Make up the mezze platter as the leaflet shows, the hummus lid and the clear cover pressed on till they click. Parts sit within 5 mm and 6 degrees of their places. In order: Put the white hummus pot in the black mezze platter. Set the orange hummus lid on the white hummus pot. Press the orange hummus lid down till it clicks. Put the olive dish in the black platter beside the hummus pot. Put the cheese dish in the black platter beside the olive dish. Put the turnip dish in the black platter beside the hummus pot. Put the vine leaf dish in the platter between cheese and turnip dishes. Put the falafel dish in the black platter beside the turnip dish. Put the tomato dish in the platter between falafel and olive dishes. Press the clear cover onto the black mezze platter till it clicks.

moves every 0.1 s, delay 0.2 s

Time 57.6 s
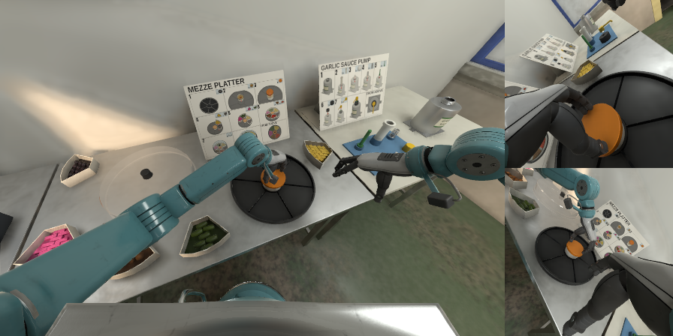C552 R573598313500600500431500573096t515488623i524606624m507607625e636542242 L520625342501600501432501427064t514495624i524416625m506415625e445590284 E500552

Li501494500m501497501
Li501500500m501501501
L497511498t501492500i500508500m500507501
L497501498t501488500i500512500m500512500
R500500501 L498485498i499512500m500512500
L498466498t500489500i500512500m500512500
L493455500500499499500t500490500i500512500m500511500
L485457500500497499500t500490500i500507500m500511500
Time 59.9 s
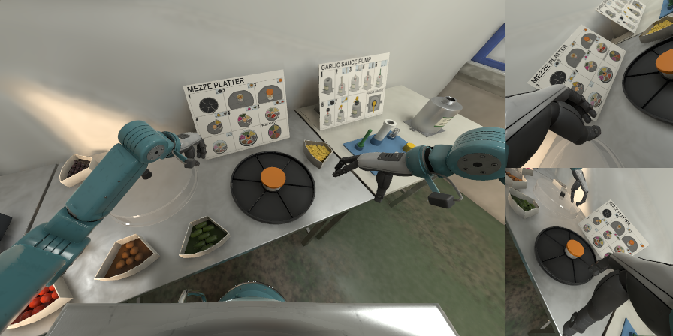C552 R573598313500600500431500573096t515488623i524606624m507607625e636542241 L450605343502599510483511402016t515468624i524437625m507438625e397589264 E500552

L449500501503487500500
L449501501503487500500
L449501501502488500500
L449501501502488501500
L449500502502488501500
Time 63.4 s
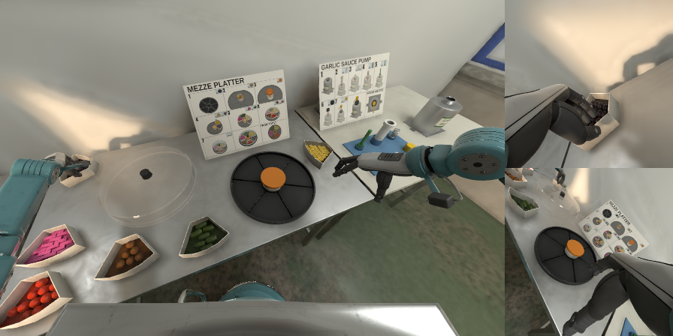C552 R573598313500600500431500573096t515488623i524606624m507607625e636542241 L331630346479596520569529434016t515468624i524437625m507438625e385583253 E500552

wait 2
Lt500499500i500501500m500502500
Lt500496500i500503500m500505500
hold
Li500504500m500505500
Lt500497500i500504500m500505500
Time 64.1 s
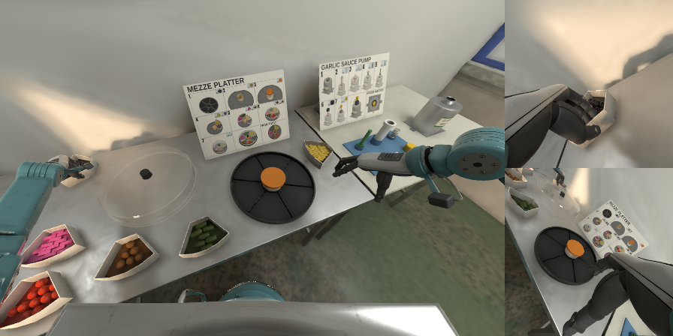C552 R573598313500600500431500573096t515488623i524606624m507607625e636542241 L331631346479596520569529434010t515466624i524439625m507442625e385583253 E500552

Lt500497500m500505500
Lt500497500i500504500m500505500
Lt500497500i500504500m500501500
Lt500501500i500504500
Li500504500m500499499
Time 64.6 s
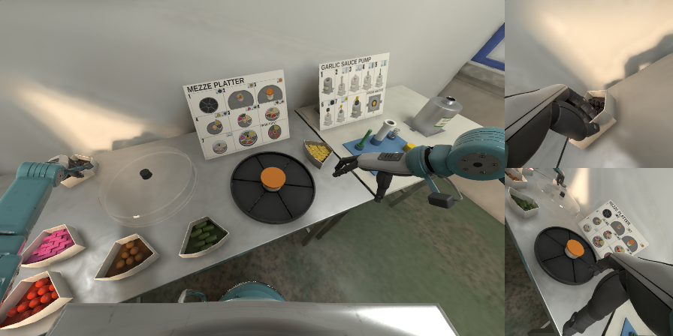C552 R573598313500600500431500573096t515488623i524606624m507607625e636542241 L331631346479596520569529434002t516463624i524445625m507447626e385583253 E500552

Lt500497499i500501500m500503499
Lt501488496i499504498m499507497
Lt502480493i498507497m499510496
Lt502479492i498508496m499510495
L500499500
L500493500
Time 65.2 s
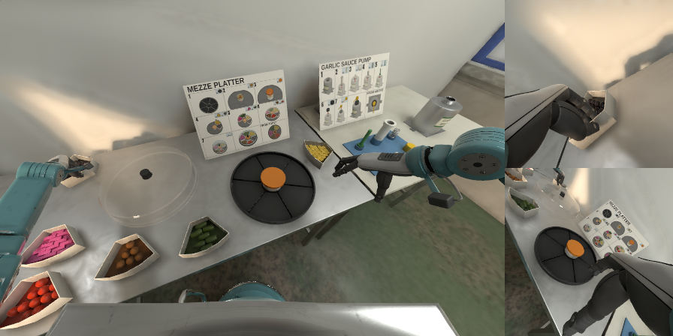C552 R573598313500600500431500573096t515488623i524606624m507607625e636542241 L331631346479596520569529434000t516461624i524447625m507448625e386583253 E500552

L500486500m498510495
L499477500
L499472500e490489496
L500471500e490488496
L501474500e492491497
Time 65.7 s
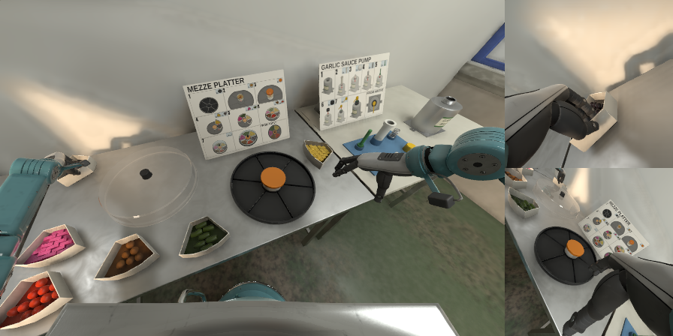C552 R573598313500600500431500573096t515488623i524606624m507607625e636542241 L331625346479596520569529434000t516460624i524446625m506447626e383580251 E500552

L500480500t501483493i498510496m500512494e495494499
L500487501e496496500
L500493500
L500497500
hold
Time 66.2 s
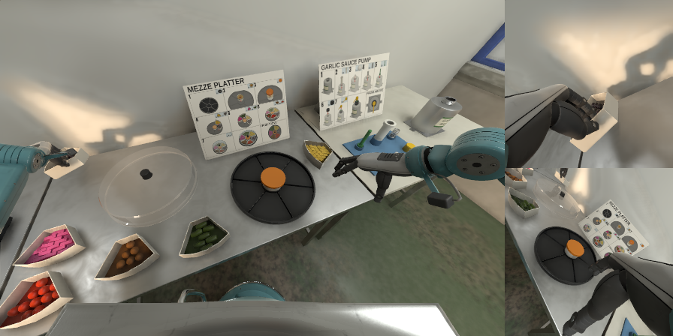C552 R573598313500600500431500573096t515488623i524606624m507607625e636542241 L331614346479596520569529434000t516460624i524446625m509447626e380577250 E500552

hold
hold
L500491500
L501481500
L505471498500501501500
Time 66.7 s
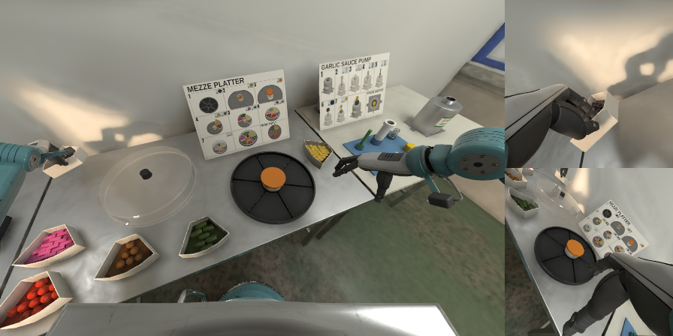C552 R573598313500600500431500573096t515488623i524606624m507607625e636542241 L331614346479596520569529434000t516460624i525446625m509447626e380577250 E500552

L510468496500504501500m496512493
L515476494501510500500
L519488493501515500500
L522496492501518501500
L525498491501519501500
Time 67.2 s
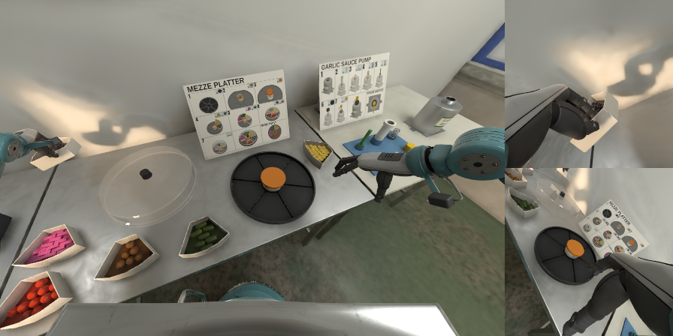C552 R573598313500600500431500573096t515488623i524606624m507607625e636542241 L336601344481595523562530427000t516460624i525446625m507447626e375572243 E500552

L527500491501519501500
L527500491501519501500
L526500491501519501500
L526499491501519500500
L526500491501519500500
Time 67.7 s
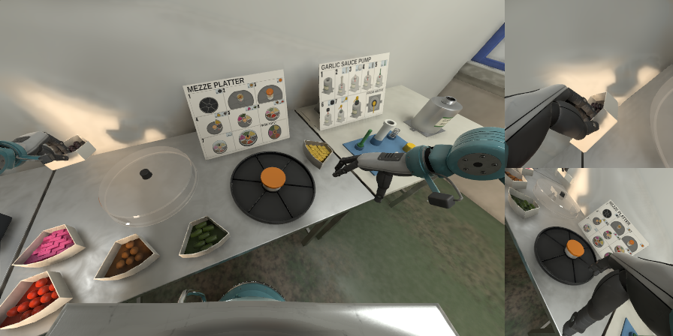C552 R573598313500600500431500573096t515488623i524606624m507607625e636542241 L350600340488595530533532411000t516460624i525446625m506447626e371567231 E500552

L526500491501519500500
L526500491501519500500e496488489
L526499491501518500500
L526499491502518500500
L526500491502519500500
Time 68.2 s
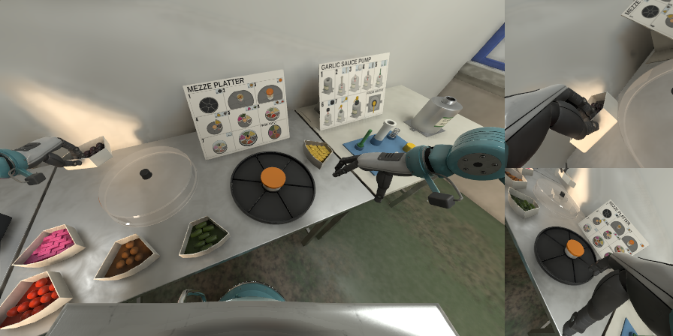C552 R573598313500600500431500573096t515488623i524606624m507607625e636542241 L365600335498594534501534406000t516460624i525446625m506447626e369562224 E500552

L526500491501519500500
L526500492501519500500
L526500492502519500500
L526500492502519500500
L526500491501519499500t502483493m499513492
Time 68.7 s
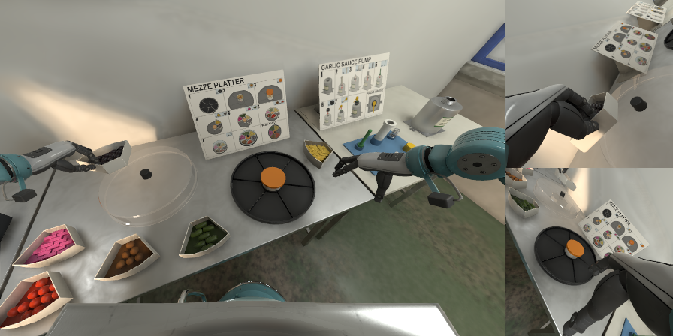C552 R573598313500600500431500573096t515488623i524606624m507607625e636542241 L379600331509593535469536412000t516460624i525446625m506447626e371565223 E500552

L526499491501519499500
L526499492501519499500e501503507
L526499492502519499500e500501508
L526500492501519499500e501503509
L526500492501519499500e502504511
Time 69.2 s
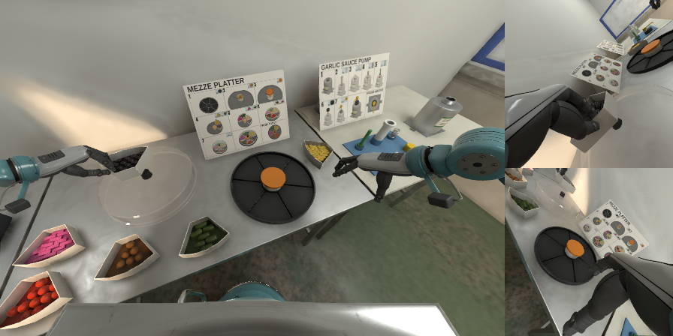C552 R573598313500600500431500573096t515488623i524606624m507607625e636542241 L393600326522592532441538429000t517460624i525446625m509448625e372568226 E500552

L526500492501519499500e502504512
L526500492501519499500e501503513
L526500492501518499500
L525499493501518499500
L523499493501516499500
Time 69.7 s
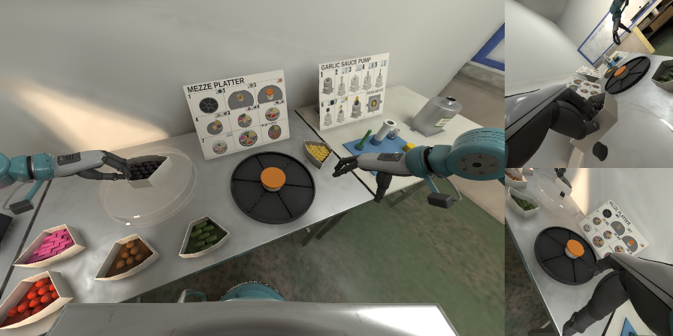C552 R573598313500600500431500573096t515488623i524606624m507607625e636542241 L408600322533591524421540454000t517460624i525446625m509448625e372570232 E500552

L519500494500514499500
L514500496500510499500
L509499498500506499500
L504499499500503499500
L501500499
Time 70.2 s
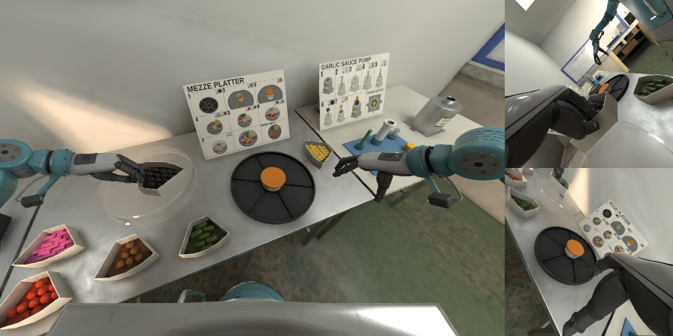C552 R573598313500600500431500573096t515488623i524606624m507607625e636542241 L418600319539591516413542475000t517460624i525446625m509448625e374572238 E500552

L500500500
hold
hold
B500499497
B501499489
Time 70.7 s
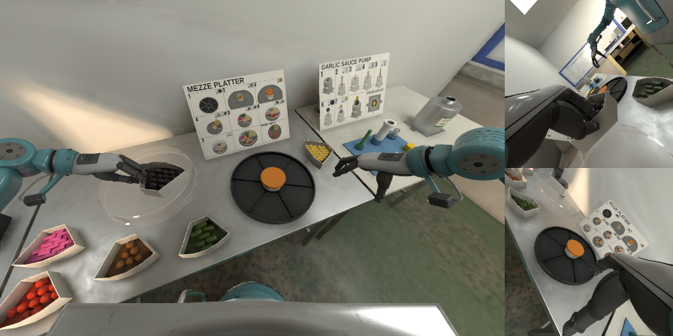C552 R573598313500600500431500573096t515488623i524606624m507607625e636542241 L419600318539591515412542476000t517460624i525446625m509448625e374572239 E500552

B502498478
B503496466
B504495455
Lt501483494m496513492 B504494445
B505494438
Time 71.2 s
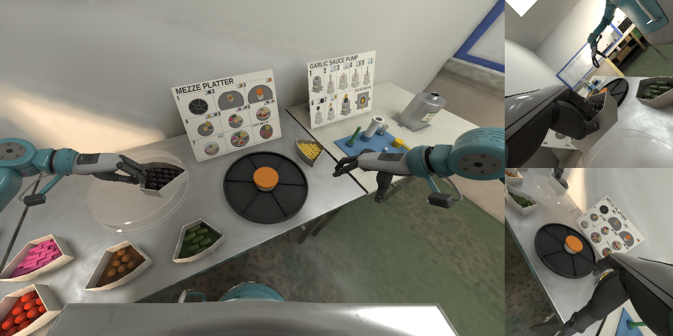C552 R573598313500600500432500573096t515488623i524606624m507607625e637542239 L419600318539591515412542476000t517460624i525446625m509448625e375572242 E500552

B506493432
B506492428
B505492426
B505492425
B506492426
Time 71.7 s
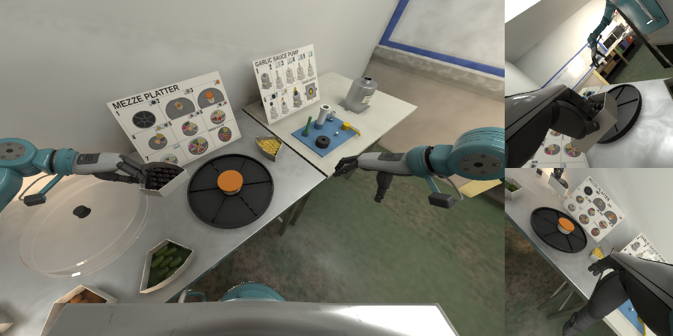C552 R573598313500600500432500573096t515488623i524606624m507607625e637542237 L419600318539591515412542476000t517460624i525446625m509448625e376572243 E500552

B506493430
B505493436
B504494443
B504495451
B503496461
